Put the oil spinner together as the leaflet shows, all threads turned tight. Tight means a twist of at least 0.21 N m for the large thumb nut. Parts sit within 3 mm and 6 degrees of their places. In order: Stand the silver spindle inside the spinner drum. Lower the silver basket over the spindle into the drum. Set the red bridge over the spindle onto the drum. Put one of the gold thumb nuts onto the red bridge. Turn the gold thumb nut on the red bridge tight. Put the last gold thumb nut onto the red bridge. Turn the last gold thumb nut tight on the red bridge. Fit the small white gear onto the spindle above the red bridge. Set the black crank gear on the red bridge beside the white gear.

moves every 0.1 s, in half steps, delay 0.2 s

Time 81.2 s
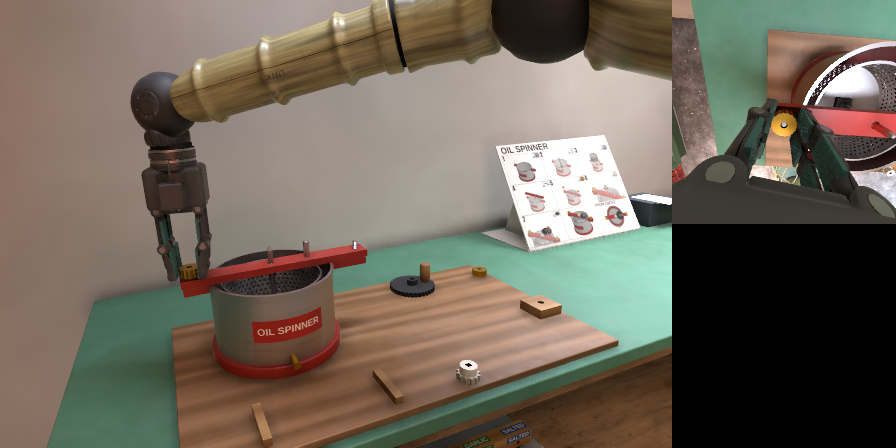C515 R441554406500600499600500495029e553474368

R500498500501578498500
R500498500500564500500
R500498500500550500500
R500498500501540498500
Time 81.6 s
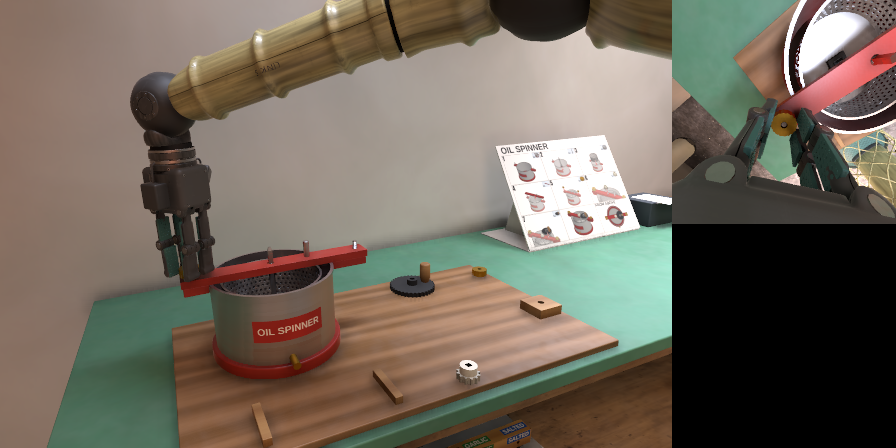C515 R441554406500600500579500439029e552471366

R500498500501532498500
R500498500500528500500
R500498500500526500500
R500498500500524500500
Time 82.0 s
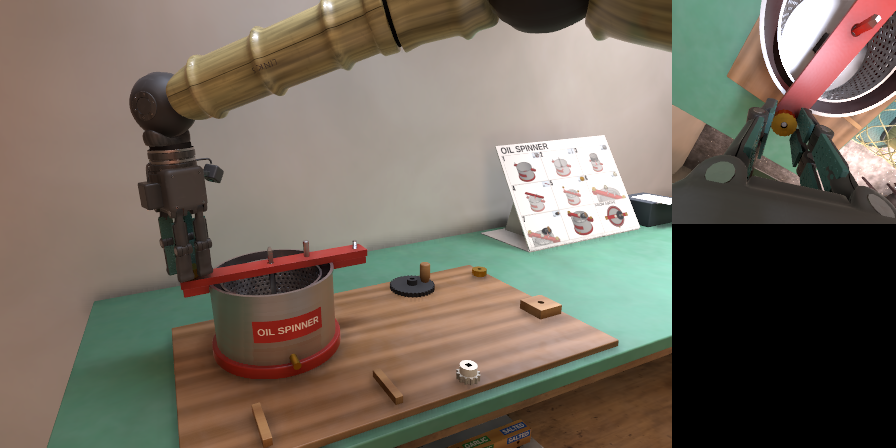C515 R441554406500600500562500421029e551469365

R500498500500520500500
R500498500500512500500
hold
hold
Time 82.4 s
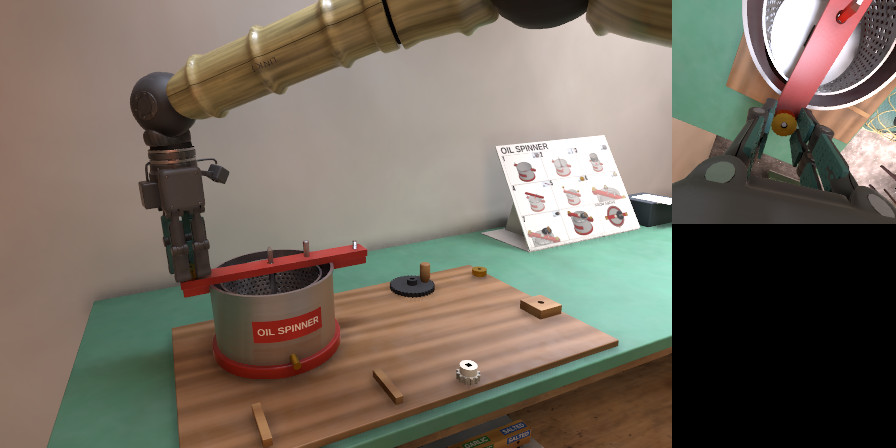C515 R441554406500600500551500414029e551469365

R500498500502502501513
hold
R500498500500502500500
hold
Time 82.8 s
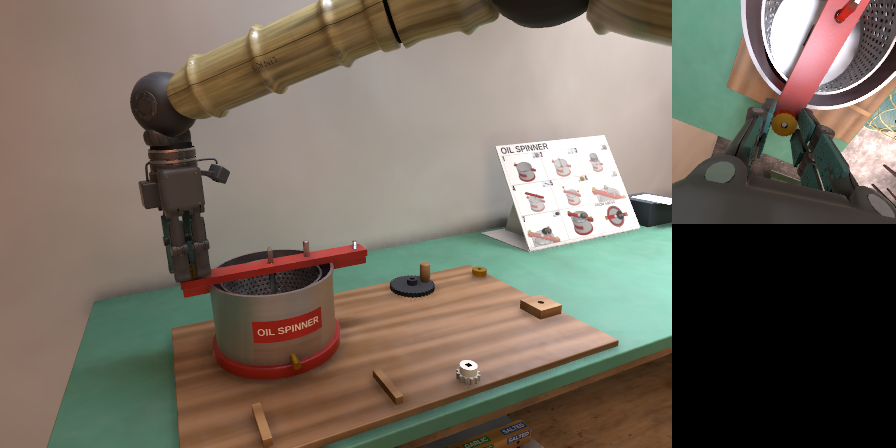C515 R441554407500600500551500414042e551468364

R501496498
R501482498
R501478498
R498488499
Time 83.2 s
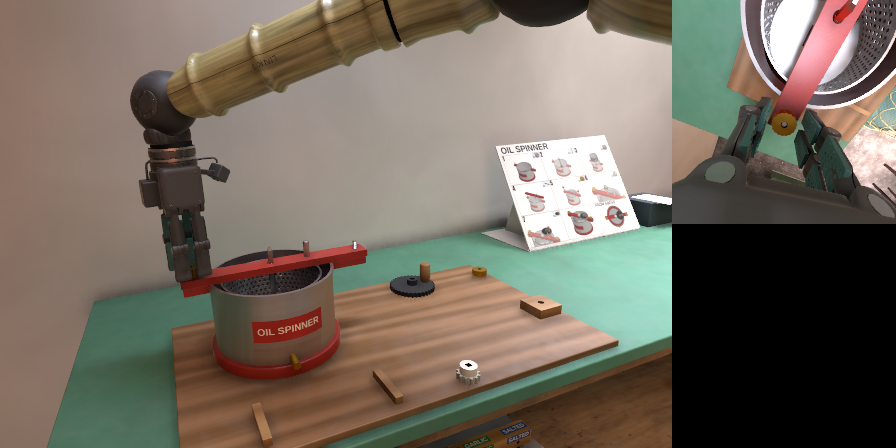C515 R442551407500600500550500413042e551467364

R498498499
hold
hold
R514492508500496500500
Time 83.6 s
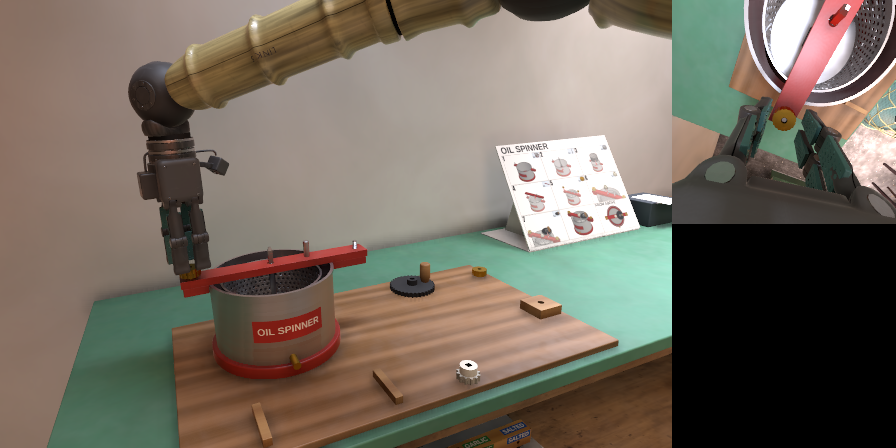C515 R441551406500600500550500413042e551467364

R530484516500490500500
R553476528500484500500
R572470536500478500503
R584470543500472500500
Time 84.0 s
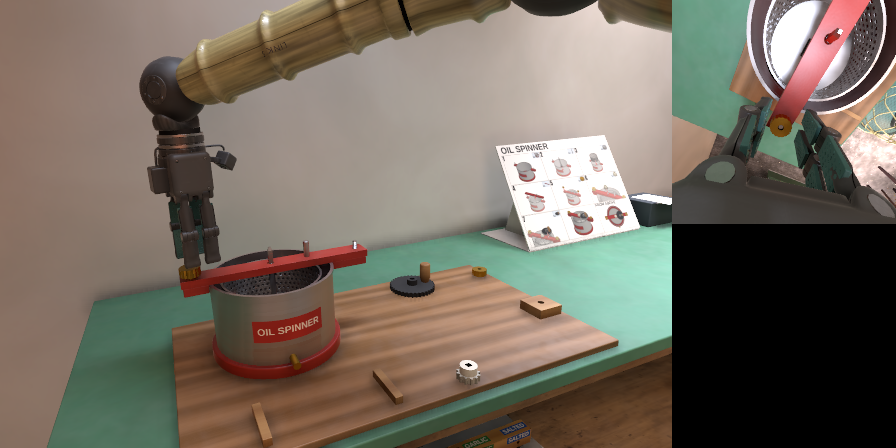C515 R448548410500600500556500417042e557465366

R591478547500470500504
R594486551501470498500
R596492550499470497500
R596498550498468499500
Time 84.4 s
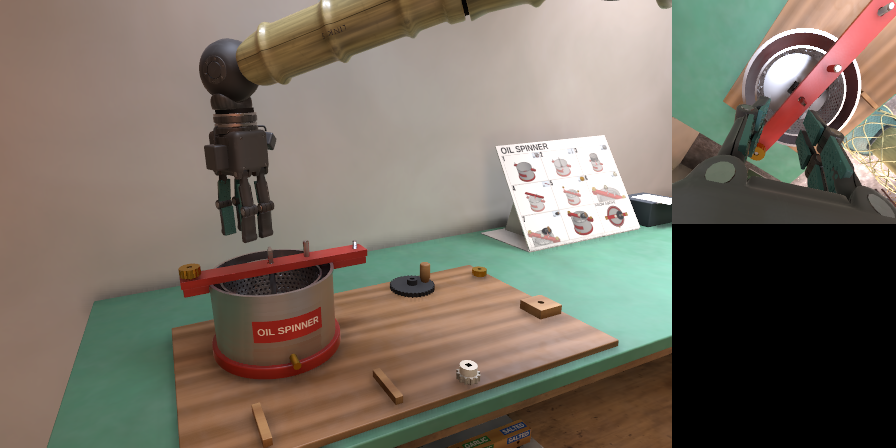C515 R470543422500600501575500434047e575462372

R596504552500468500503
R597510552500470500500
R596512550501470498500
R595518549501470498500
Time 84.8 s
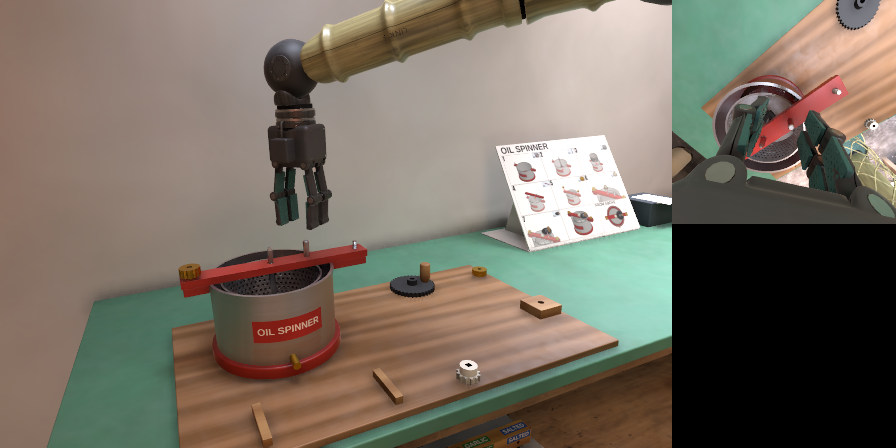C515 R489544432499600500587501451050e594463376

R593522548498470499503
R593528548498470499500
R592532550500470500500
R591536547500470500500
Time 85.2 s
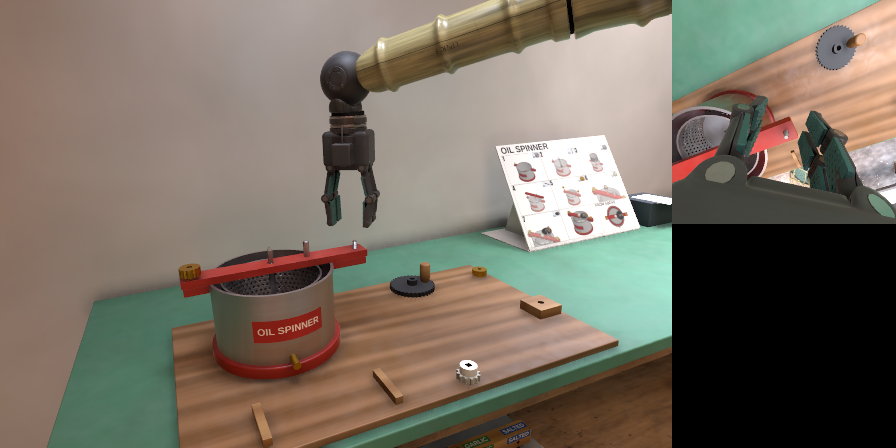C515 R511549443500600500596500473053e610468379

R589538547501470498500
R589538547501470498500
R589536547500472500500
R592536546500472500500
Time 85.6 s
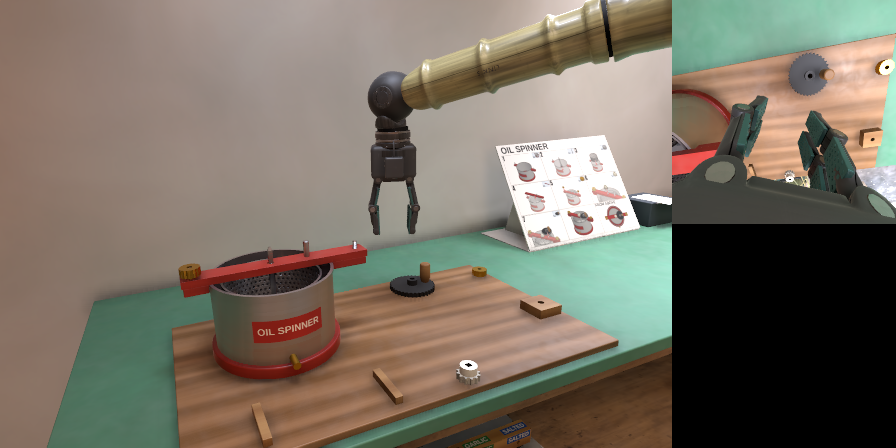C515 R531557454500600500600500496053e623475381

R592538546502470501500
R589538547503470499500
R589538547501472498500
R589538547500472500500
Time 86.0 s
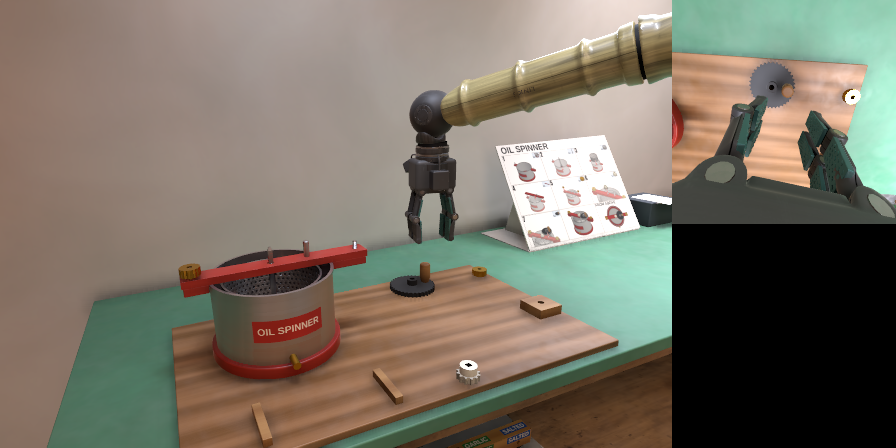C515 R551566464500600500598500519053e634482381

R589538547500472500500
R580532541501474498500
R568528534501476498500
R544520524502484501500
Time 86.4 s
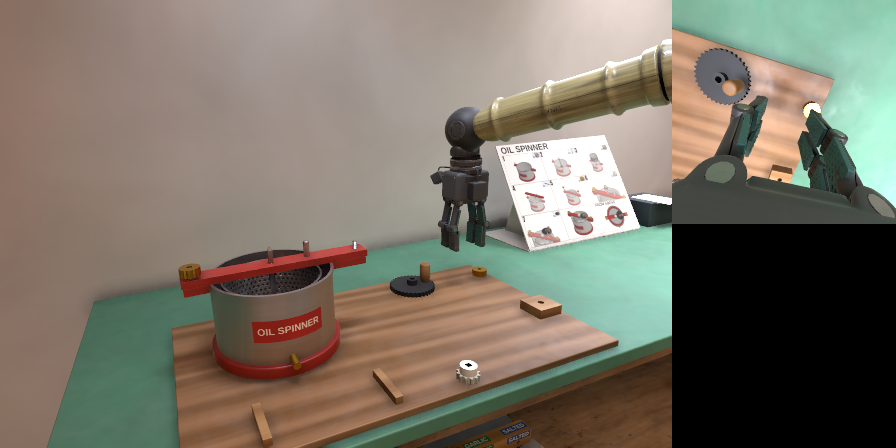C515 R573575476500600500591500541053e641489381

R527518513502492501500
R513512505501496498500
R502506501
R496502499
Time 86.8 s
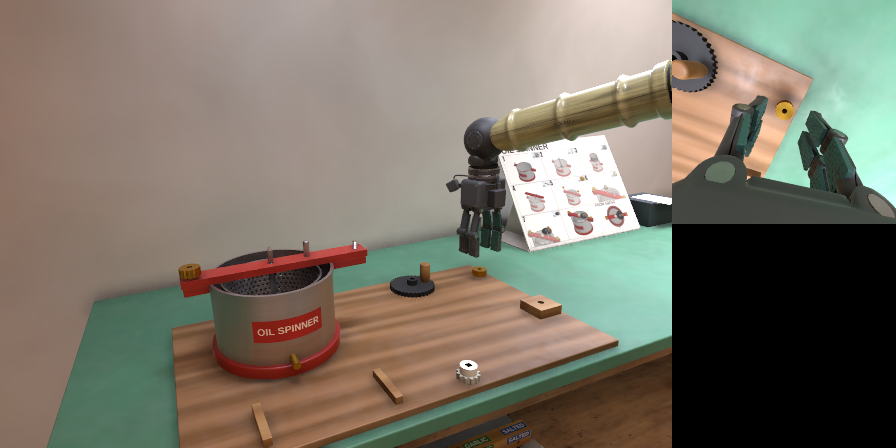C515 R578579478500600500588500547053e643492381

hold
hold
hold
hold
R499510497500500500497
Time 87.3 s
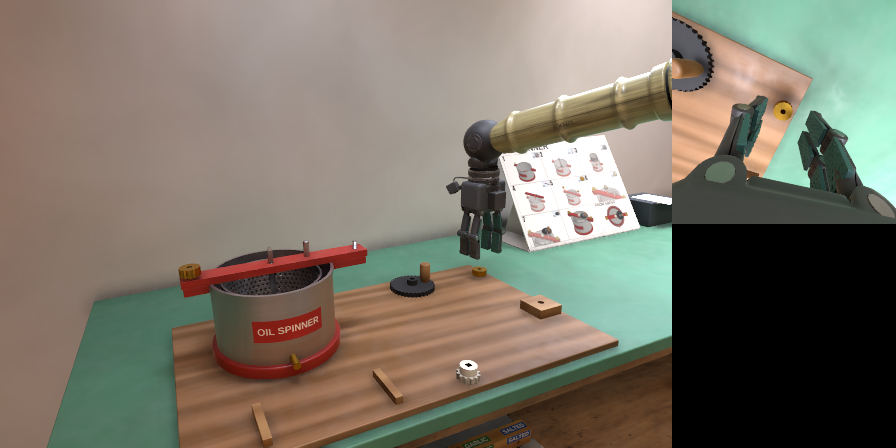C515 R578579478500600500588500547053e643492381

R499522497500500500492
R501536498
R501542498
R499534497
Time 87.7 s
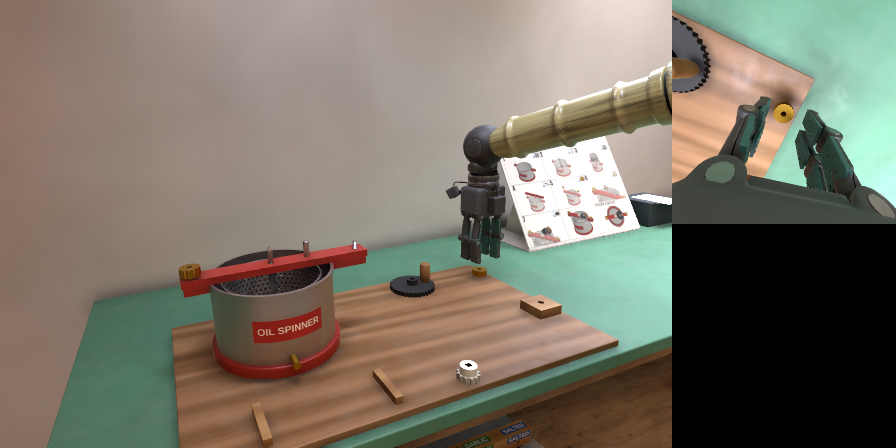C515 R578584478500600500588500547045e642494382

R499524497502500501497
R499514497
R501506498
hold
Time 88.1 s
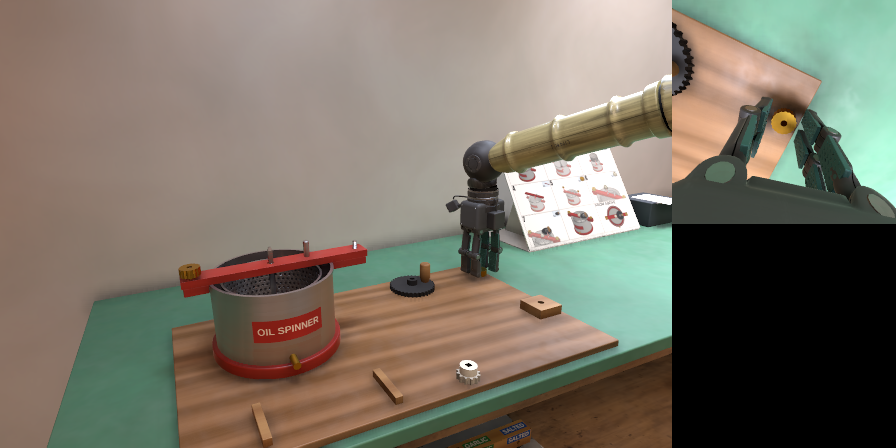C515 R578590478500600500588500547042e642497382

R498498499500500500476
hold
hold
hold
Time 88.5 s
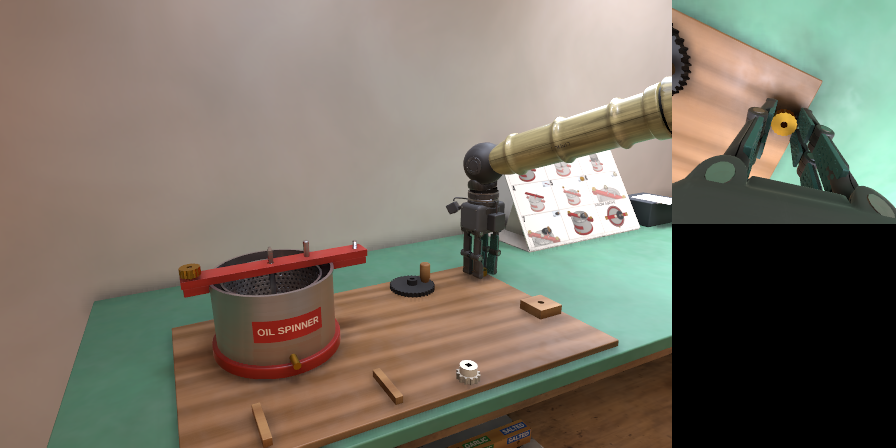C515 R578591478500600500588500547029e642497382

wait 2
R499486497500498500500
R493474495500496500500
R481468488500488500500
R468468478500478500500
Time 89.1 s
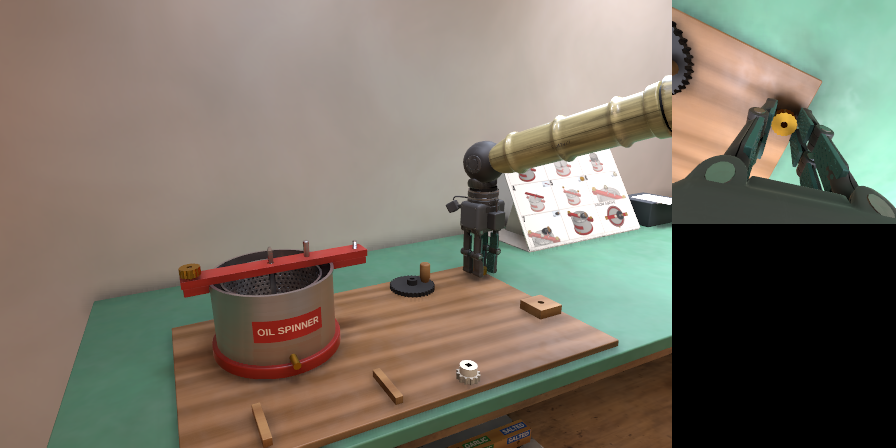C515 R578588478500600500588500548029e642496382

R450462469500464500500
R436452461500454500500
R429448456498450499500
R427450456498448499500
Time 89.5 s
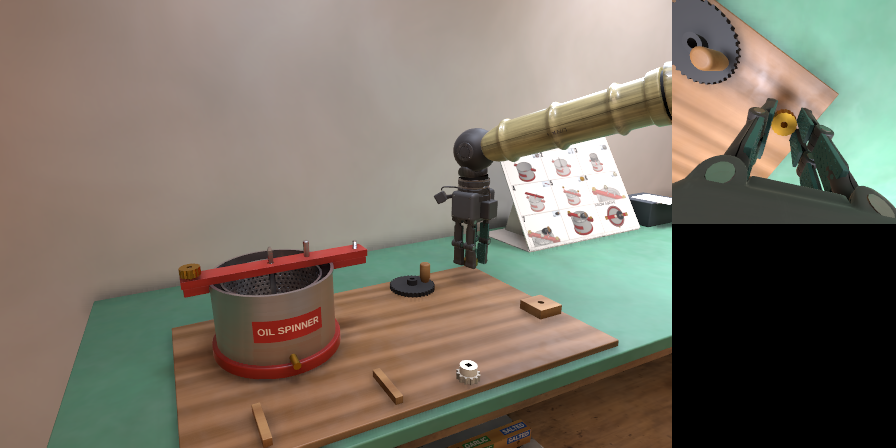C515 R567580472500600501572500569029e641491382

R426452455500446500500
R426454455500446500500
R426454455498446499500
R426454455498446499500
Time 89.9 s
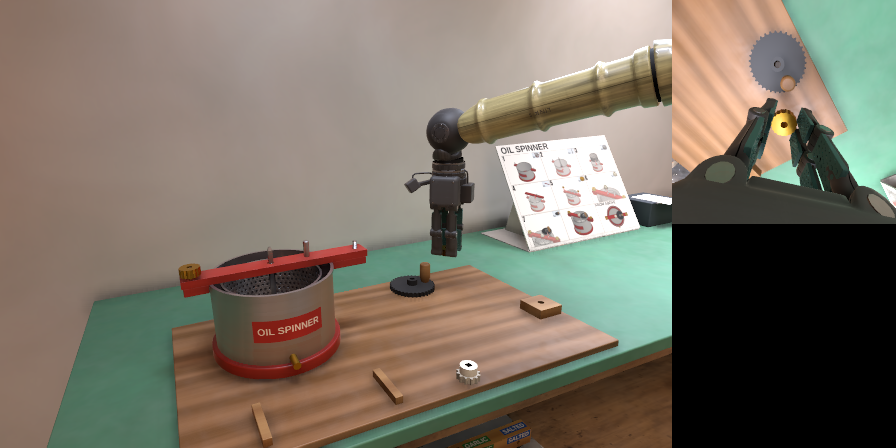C515 R551569462500600501539499592029e637486381

R426456455500448500500
R427458456499448502500
R427456456499448502500
R427456456500448500500
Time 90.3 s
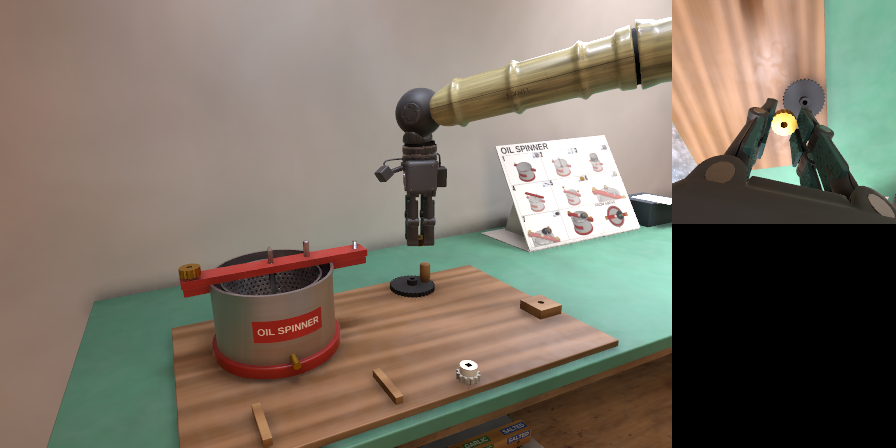C515 R535560452500600500499500600029e630482382

R429458456498450499500
R434462460498454499500
R447472470500464500500
R465480479500474500500
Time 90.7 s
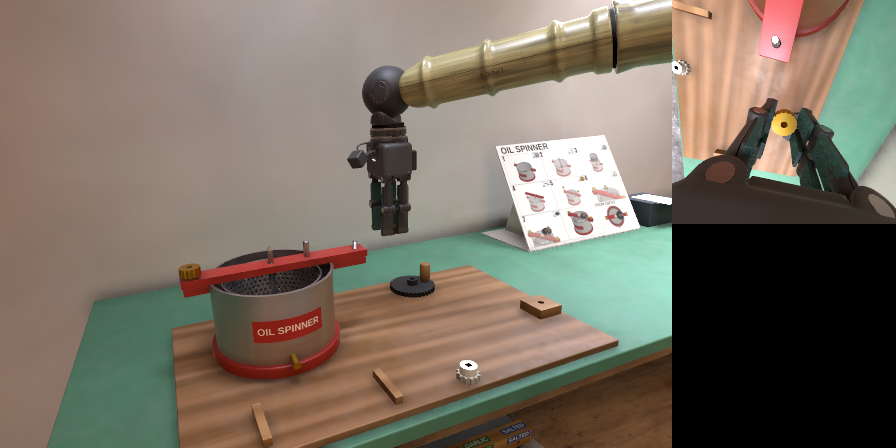C515 R520551443500600500461500592029e621478382

R481488488499486502500
R491494494499494502500
hold
R499498497
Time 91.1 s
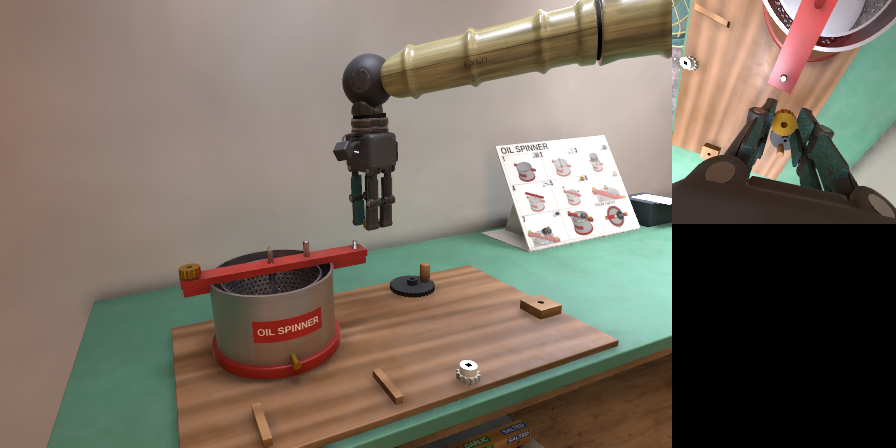C515 R514548440500600500449500586029e619477382

hold
hold
R500498500
hold
hold
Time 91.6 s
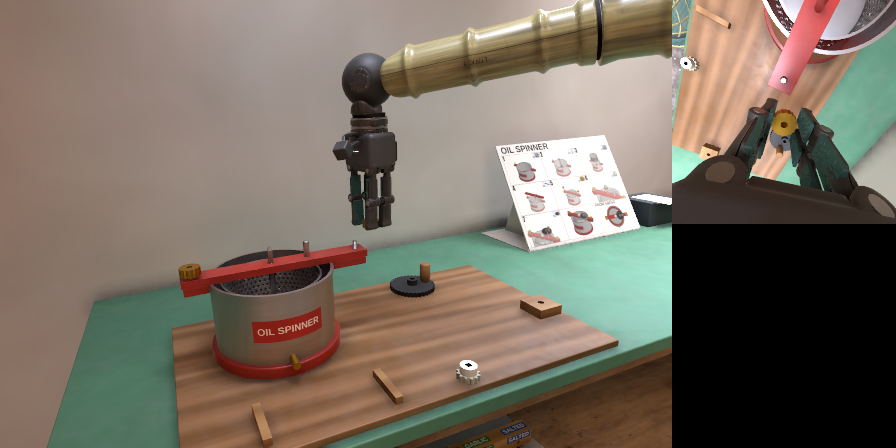C515 R514548440500600500449500586029e619477382

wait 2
R491500490
R482500480
R473502470
R468502461
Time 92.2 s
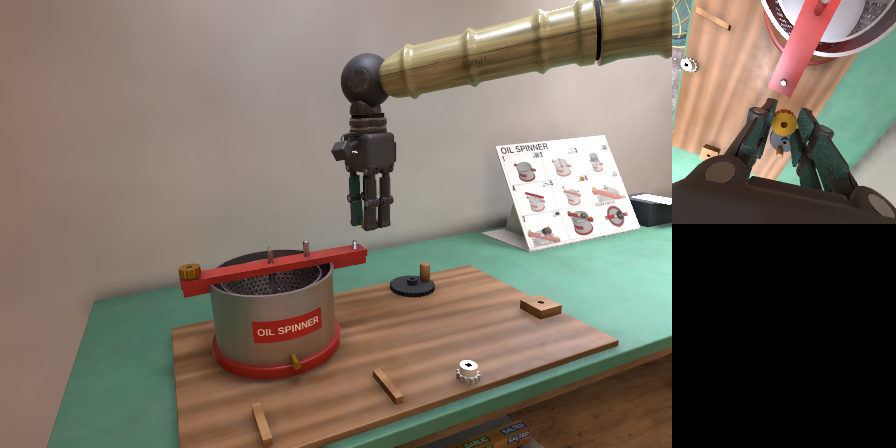C515 R512548437500600500449500586029e618477382

R470502466500498500500
R479500477
R490500487500500500500
R496498494
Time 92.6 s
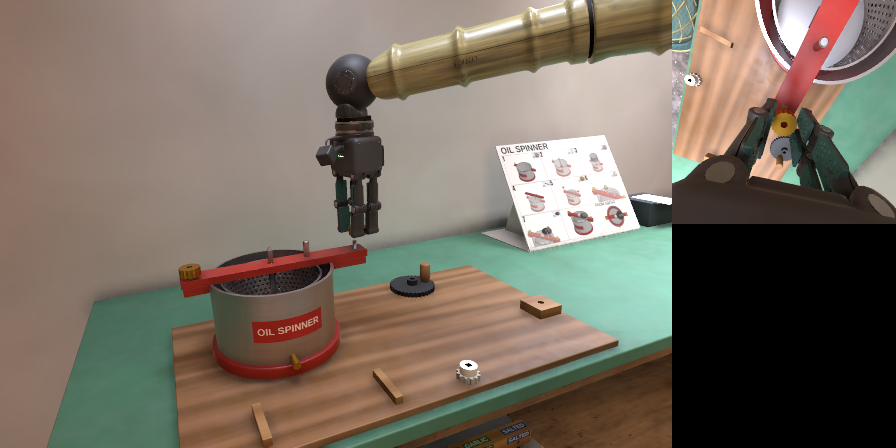C515 R506549431500600500449500586029e615476382

R497498497
hold
hold
hold
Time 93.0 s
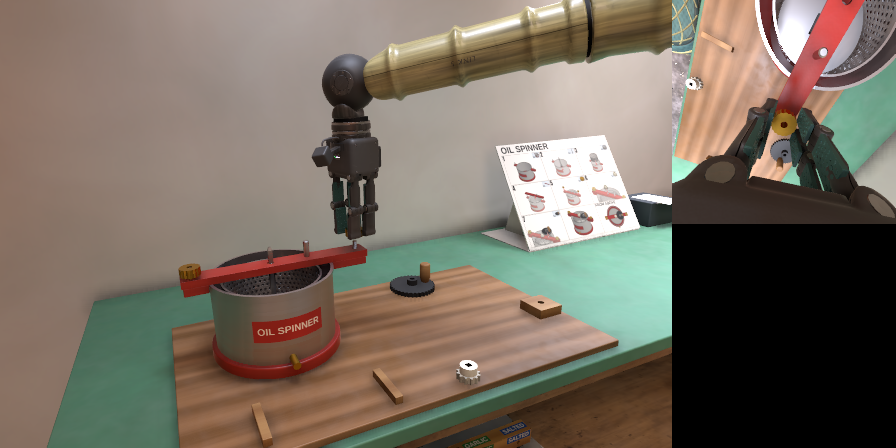C515 R506549431500600500449500586029e614475382

hold
R500500500
R500502500
R501506498
R501510498
R498510499
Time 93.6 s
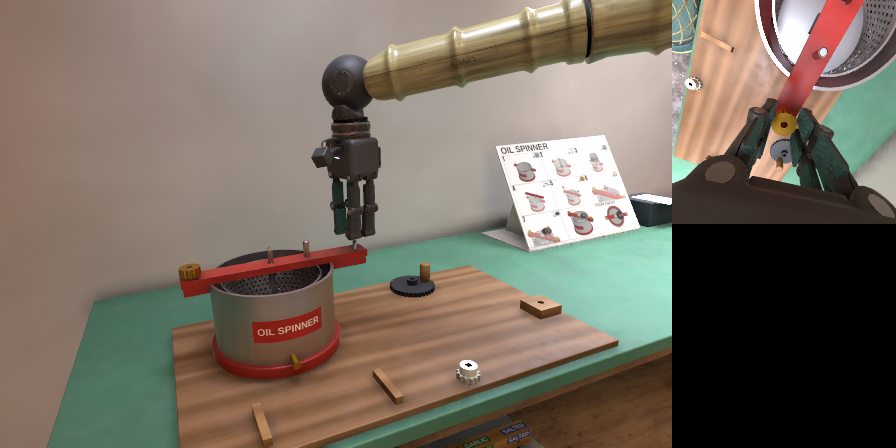C515 R506549431500600500449500586029e614476382

R498508499
R501508498
R501508498e503510503
R501508498
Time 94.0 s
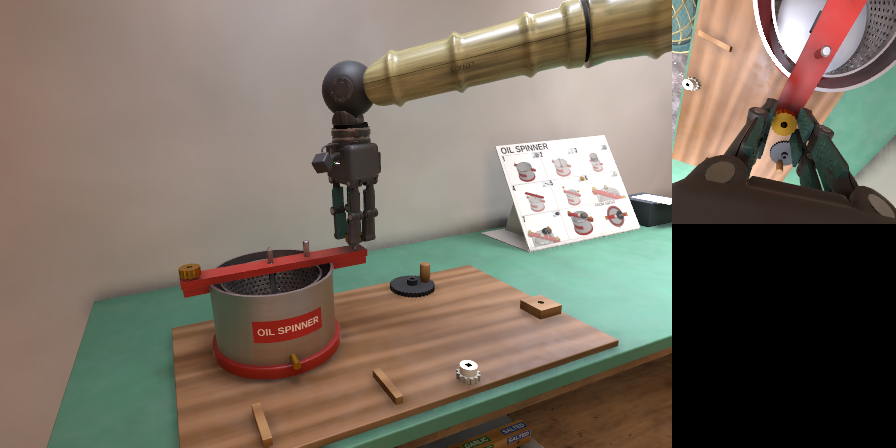C515 R506552431500600500449500586029e614477382

R500498500
hold
hold
hold
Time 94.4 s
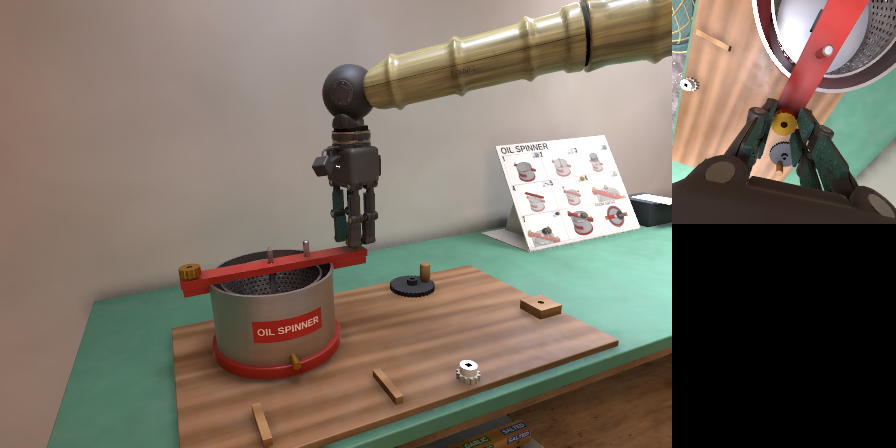C515 R506552431500600500449500586029e615478382

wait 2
R501498498500508500500
R501498498500544500500
R501498498500580500500
R501498498500598500500
R500498500500602500500
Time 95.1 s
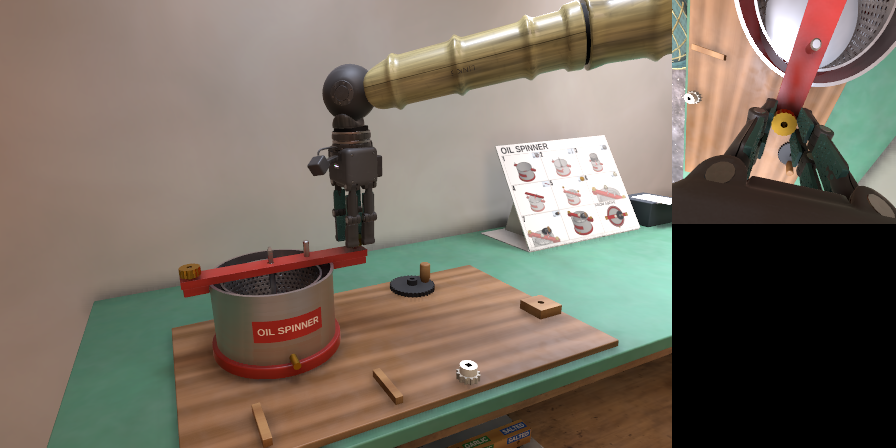C515 R506552431500600500478500598029e614476382

R500498500500602500500
R500498500500602500500
R500498500500602500500
R500498500500600500500
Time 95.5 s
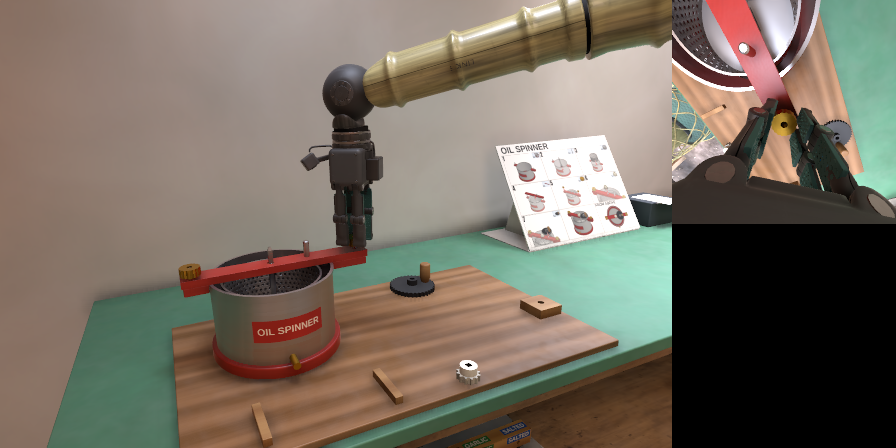C515 R506553431500600500553500585029e613471380

R502498501500602500500
R502498501500606500500
R502498501501606498500
R502498501501608498500
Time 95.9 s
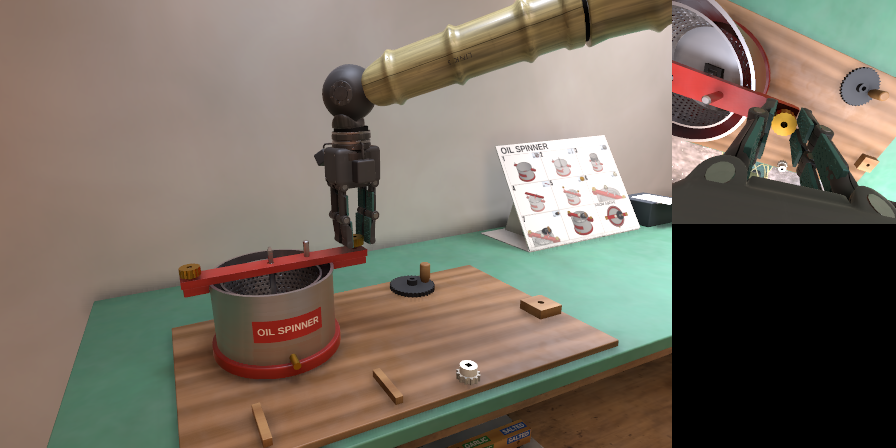C515 R506553431500600500597500523029e610466379

R502498501500608500500
R502498501501606498500
R502498501501606498500
R502498501501608498500
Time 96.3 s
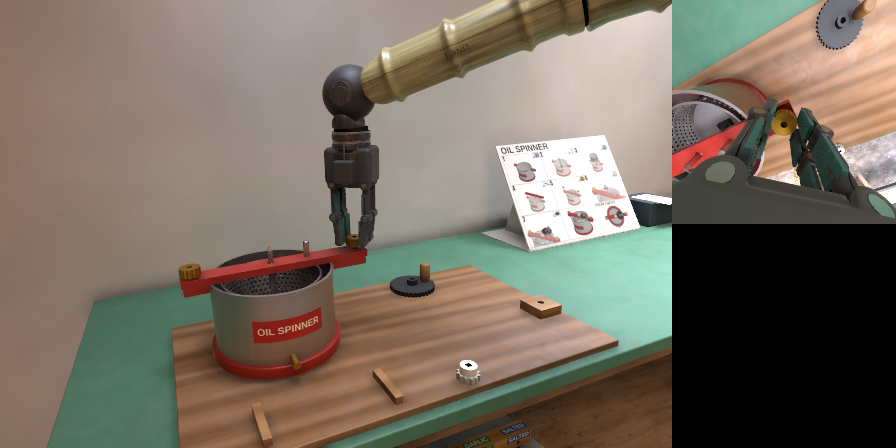C515 R506553431500600500584500446029e607461376

R502498501501606498500
R502498501501606498500
R502498501501594498500
R504498501501572498510
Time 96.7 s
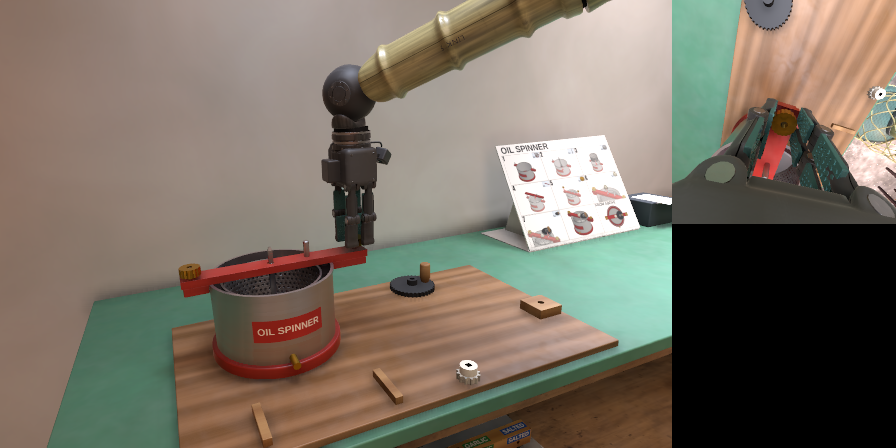C515 R506553431499600500518500402029e603454373

R504498501501540498500
R504498501501508498500
R501500498500468500500
R499500497500428500500
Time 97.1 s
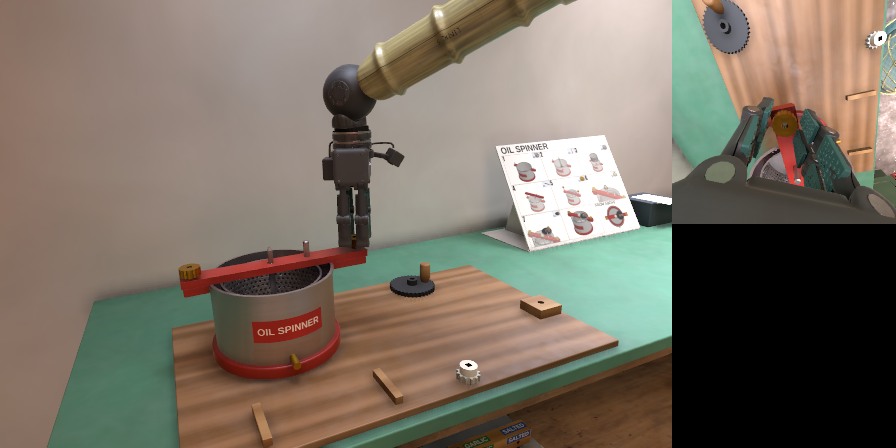C515 R506552431500600500489500401039e601451371

R498500499501404498500
R498500499501396498500
R498500499500396500500
R501500498498398499500
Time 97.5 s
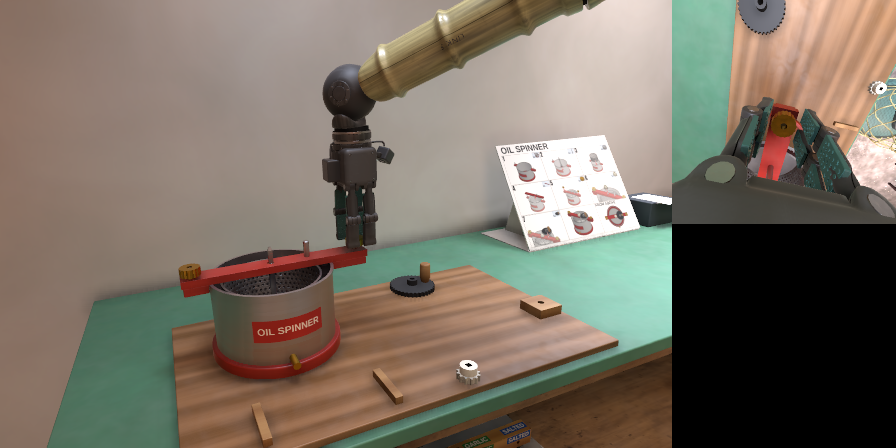C515 R506553431500600500549500413039e605456374

R501500498498398499500
R498500499500398500500
R498500499500398500500
R499500497500398500500
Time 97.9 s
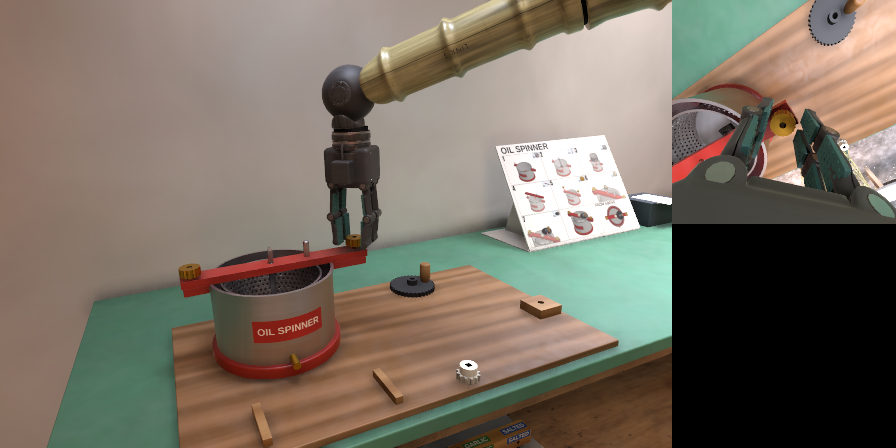C515 R506553431500600500599500483039e608463377

R501500498499398502500
R500500500498398499500
R498500499500396500500
R498498499500396500500
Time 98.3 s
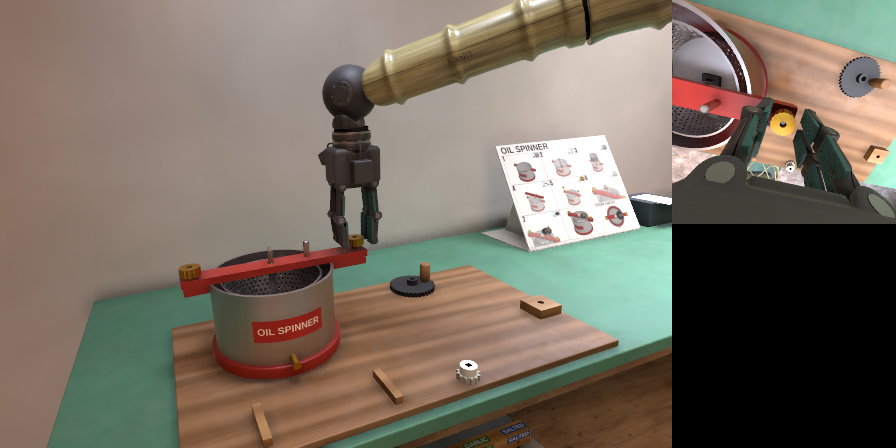C515 R506553431500600500587500549039e611468379

R501500498500398500500
R501498498500398500500
R499500497498398499500
R498500499498398499500
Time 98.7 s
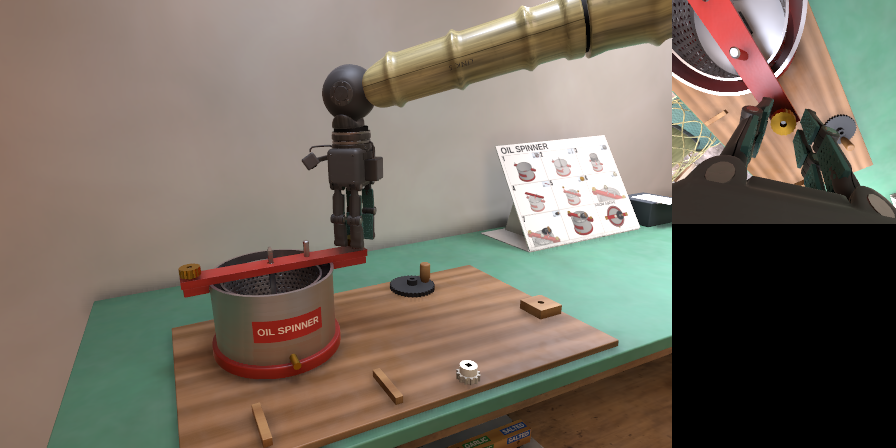C515 R506553431500600500526500597039e613473381

R498500499500398500500
R500500500500398500500
R500500500500396500500
R498498499500396500500
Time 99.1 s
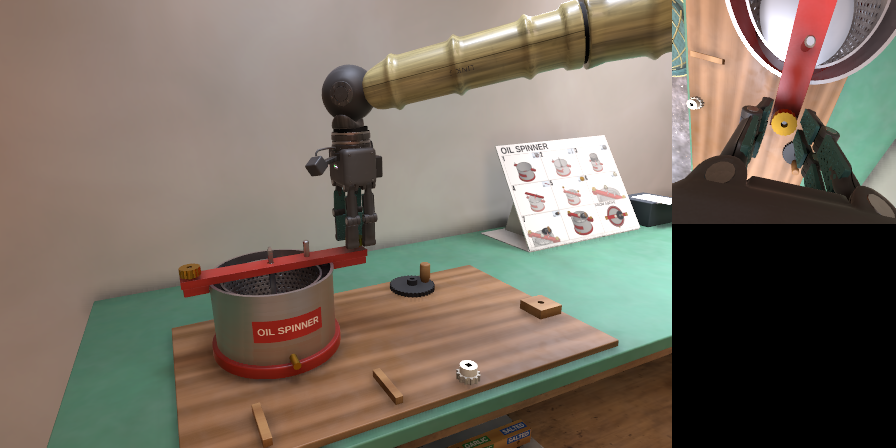C515 R506553431500600500450500587039e614477382

R499500497500398500500
R501500498500398500500
R500498500500396500500
R498498499498396499500
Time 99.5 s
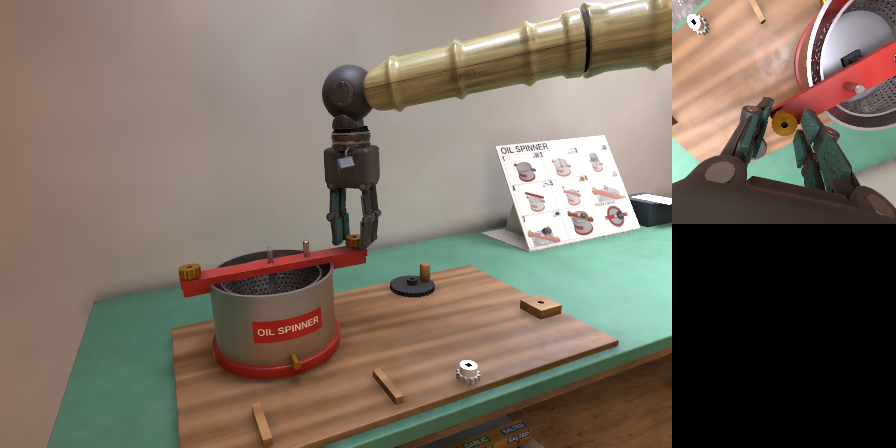C515 R506553431500600500401500516039e616481383

R499500497498398499500
R499500497500398500500
R498498499500424500500
R500500500500466500500
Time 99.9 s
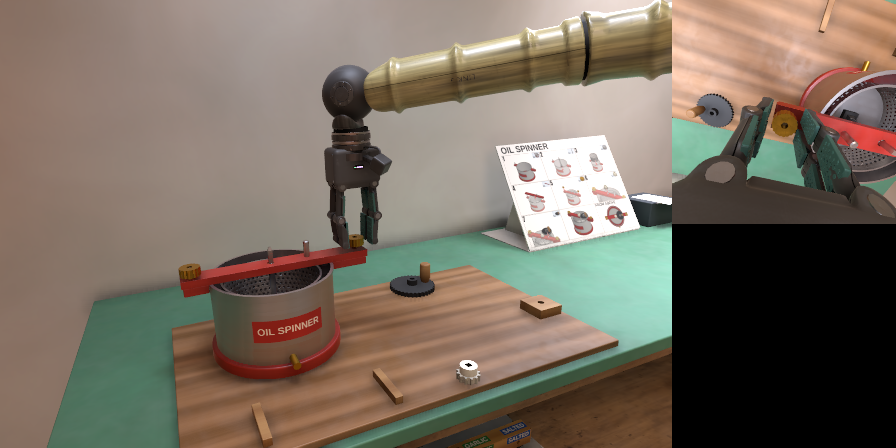C515 R506553431500600500418500443039e616484384

hold
R501500498500500500482
hold
R498498499
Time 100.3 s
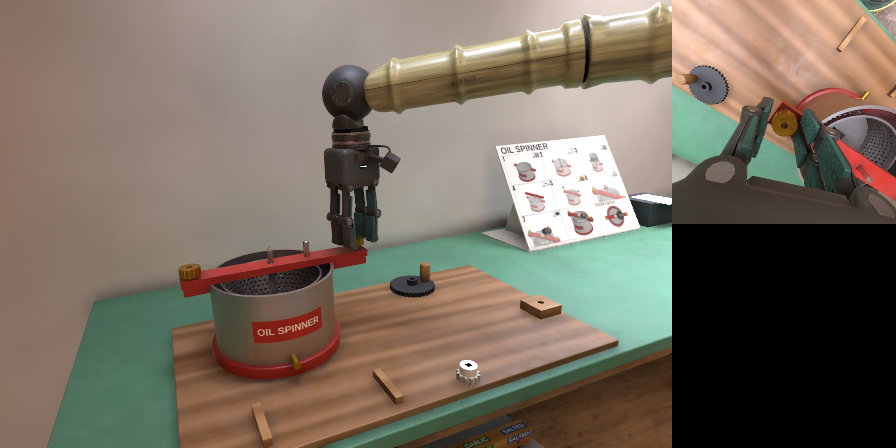C515 R506553431500600500422500437037e616484384

hold
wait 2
R500498500502544501500e497484497
R500498500502588501500
R500498500501604498500
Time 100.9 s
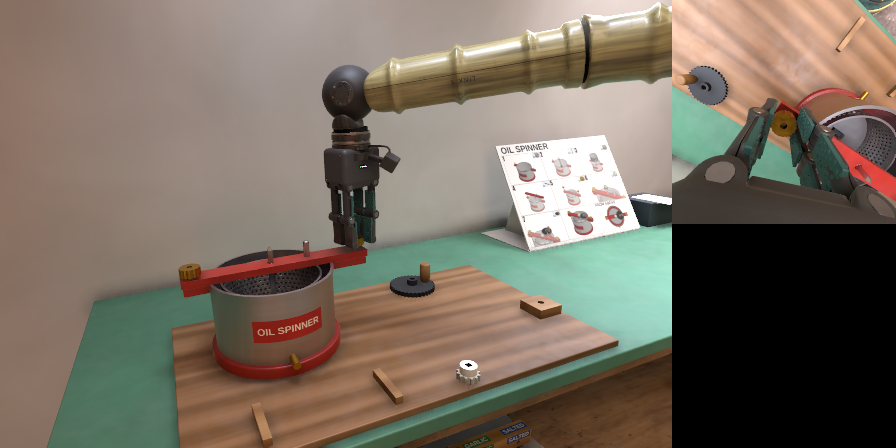C515 R506553431500600500415500448029e616483384

R500498500501604498500
R500498500500604500500
R502498501500604500500
R502498501501604498500
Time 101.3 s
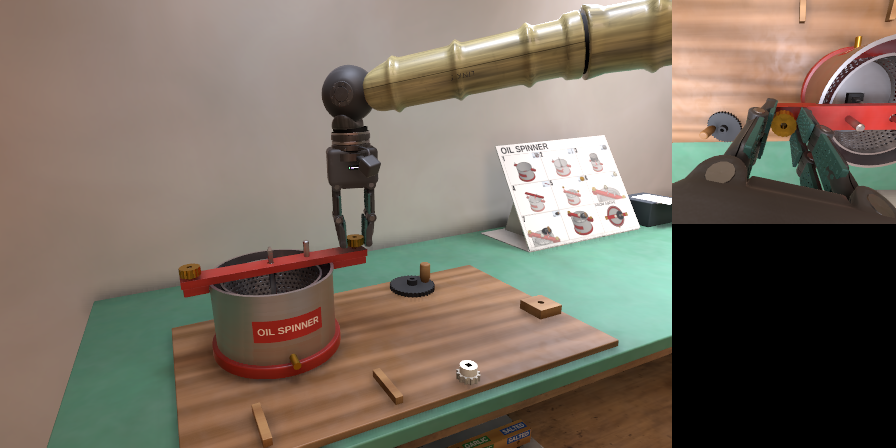C515 R506553430500600500401500514029e615479383

R502498501501604498500
R502498501501606498500
R502498501501606498500
R502498501501604498500
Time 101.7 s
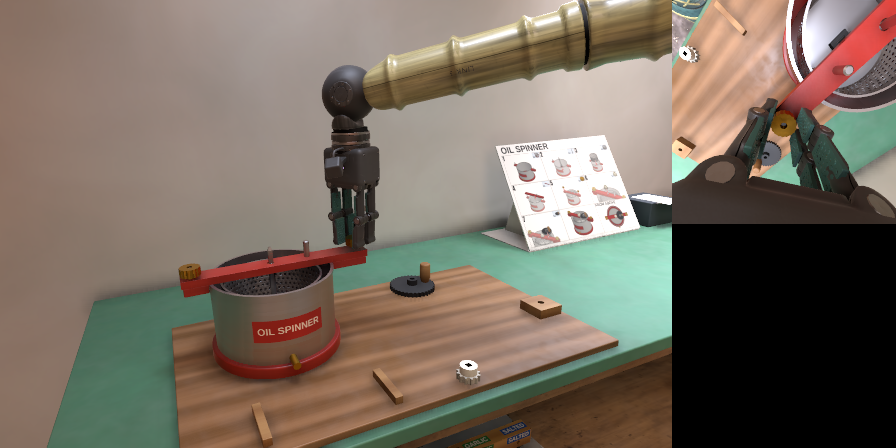C515 R506553431500600500449500586029e614475382

R503498499501604498500
R503498499501604498500
R503498499501604498500
R503498499501604498500
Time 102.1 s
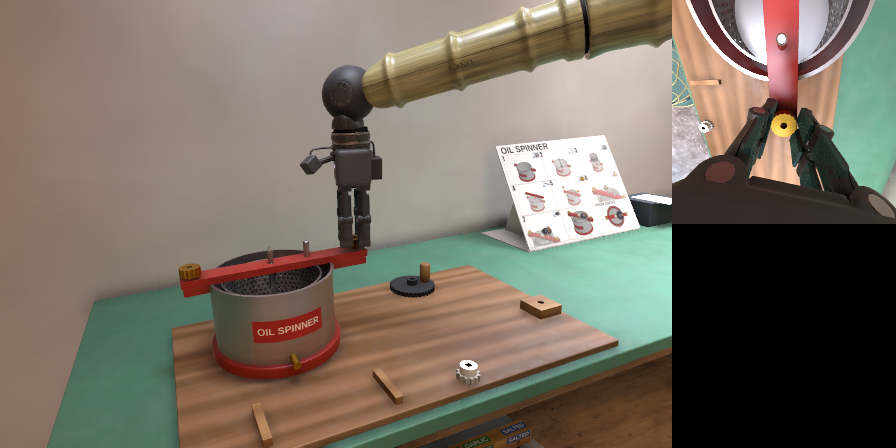C515 R506553431499600500515500599029e612470380

R503498499501604498500
R503498499501604498500
R503498499501604498500
R503498499501604498500
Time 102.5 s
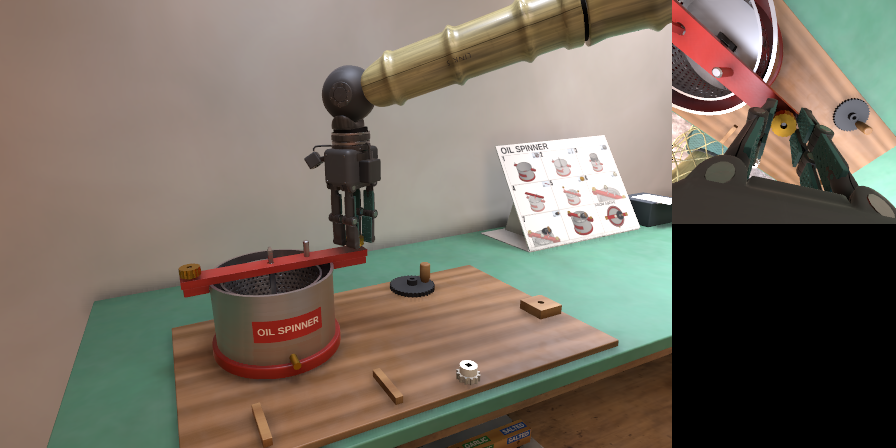C515 R506553431499600500581500559029e610465378

R503498499501604498500
R503498499500606500500
R503498499500606500500
R503498499501608498500
